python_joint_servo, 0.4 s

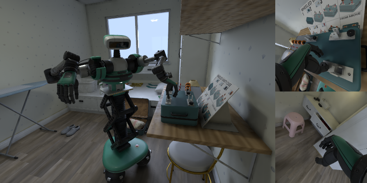R joints 134 98 -107 115 -114 87 -131, 424 -491 1115, 1 1 -100, 82 -57 0, 42, tips 15 18 125, 21 75 125, 4 76 125, -12 76 122, -28 78 109. L joints 111 13 -111 74 83 -103 132, 561 103 1015, 0 -1 -100, -24 -97 1, 43, tips 24 -17 125, 24 -75 126, 7 -75 126, -10 -40 66, -22 -39 60. Torso joints 283. Base. Camera 1103 -625 1336, -75 59 -30, 63 78 -4
right.servo_j([2.337, 1.714, -1.871, 2.012, -1.992, 1.525, -2.290])
right.gripper.move(0.042)
right.move_thumb(0.015, 0.018, 0.125)
right.move_index(0.021, 0.075, 0.125)
right.move_middle(0.004, 0.076, 0.125)
right.move_ring(-0.012, 0.076, 0.122)
right.move_little(-0.028, 0.078, 0.109)
left.servo_j([1.929, 0.227, -1.942, 1.296, 1.449, -1.794, 2.306])
left.gripper.move(0.043)
left.move_thumb(0.024, -0.017, 0.125)
left.move_index(0.024, -0.075, 0.126)
left.move_middle(0.007, -0.075, 0.126)
left.move_ring(-0.010, -0.040, 0.066)
left.move_little(-0.022, -0.039, 0.060)
torso.move(0.283)
base.move(0.000, 0.000, 0.000)

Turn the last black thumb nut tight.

right.servo_j([2.337, 1.711, -1.872, 2.009, -1.991, 1.525, -2.290])
right.move_thumb(0.015, 0.019, 0.124)
left.servo_j([1.948, 0.299, -1.955, 1.384, 1.447, -1.790, 2.314])
left.gripper.move(0.045)
left.move_thumb(0.010, -0.016, 0.124)
left.move_little(-0.021, -0.039, 0.060)
base.move(0.000, 0.000, 0.001)
